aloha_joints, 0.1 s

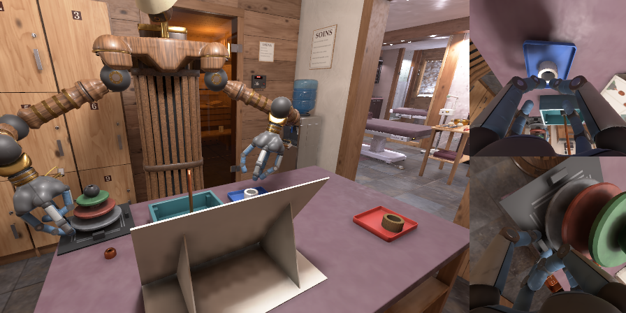R joints 82 64 -95 109 82 -86 0, 557 -385 32, -3 34 -94, 89 43 13, 54, tips 0 -31 181, -26 0 114, 0 43 179, -12 12 180. L joints 78 64 -89 123 80 -90 -85, 543 292 115, 4 -32 -95, 63 75 -23, 57, tips 0 17 179, 17 0 179, 1 -59 179, -59 0 179. Torso joints 372. Base. Camera 1294 -85 469, -89 32 -32, 34 94 1
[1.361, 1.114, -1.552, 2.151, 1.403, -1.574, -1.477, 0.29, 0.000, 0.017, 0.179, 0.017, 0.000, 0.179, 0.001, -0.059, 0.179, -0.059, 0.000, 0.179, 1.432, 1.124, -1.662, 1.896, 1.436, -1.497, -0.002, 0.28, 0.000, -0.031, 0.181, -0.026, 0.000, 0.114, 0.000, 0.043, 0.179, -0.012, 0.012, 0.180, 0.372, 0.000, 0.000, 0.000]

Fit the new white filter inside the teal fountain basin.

[1.365, 1.105, -1.565, 2.146, 1.390, -1.568, -1.485, 0.29, 0.000, 0.017, 0.178, 0.017, 0.000, 0.179, 0.001, -0.059, 0.179, -0.060, 0.000, 0.179, 1.434, 1.123, -1.661, 1.898, 1.435, -1.496, 0.000, 0.20, 0.000, -0.014, 0.172, -0.026, 0.000, 0.113, 0.000, 0.043, 0.179, -0.003, -0.004, 0.176, 0.372, 0.000, 0.000, 0.000]
